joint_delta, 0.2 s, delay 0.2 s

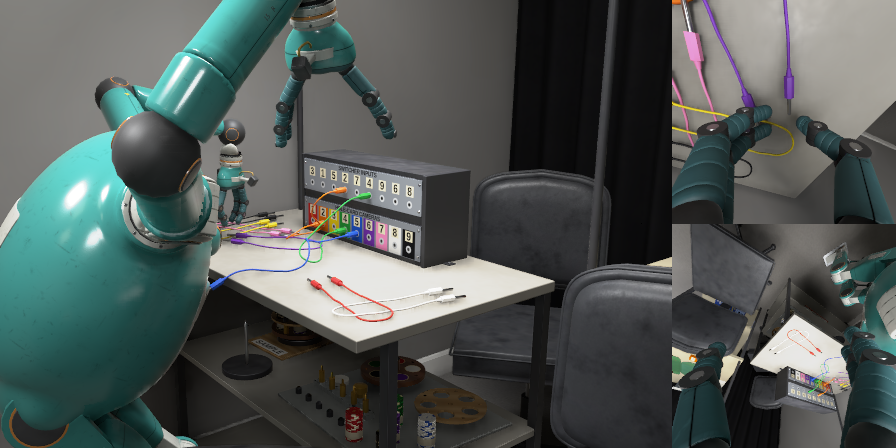R joints 108 128 -29 103 139 -115 -116, 280 -402 392, 25 25 -94, -83 55 -7, 126, tips 0 -75 146, 12 74 147, -12 74 147. L joints 92 136 -83 121 105 -72 48, 290 538 65, -4 6 -100, -75 -66 -1, 26, tips 0 22 146, 12 -21 147, -12 -21 146. Torso joints 367. Base. Camera -17 -1315 490, 30 92 -23, 95 -31 0

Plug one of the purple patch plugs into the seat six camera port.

L486469493518477530551499t500499500i500501500m500501501 B500500500
